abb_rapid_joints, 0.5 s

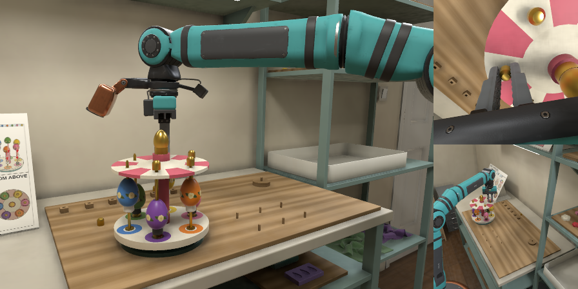R joints -53 8 81 0 91 -35, 471 540 193, 1 0 -100, -100 3 -1, 15. Base. Camera -261 583 318, 96 -22 -16, -22 -98 1
MoveAbsJ [-52.9,8.0,80.7,-0.4,91.1,-35.3], vmax, fine, tool0;
g_MoveTo 14.8;
Set_base [0.0,0.0,0.0];

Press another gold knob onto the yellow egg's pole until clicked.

MoveAbsJ [-52.7,8.3,78.6,-0.4,93.0,-35.4], vmax, fine, tool0;
g_MoveTo 46.4;
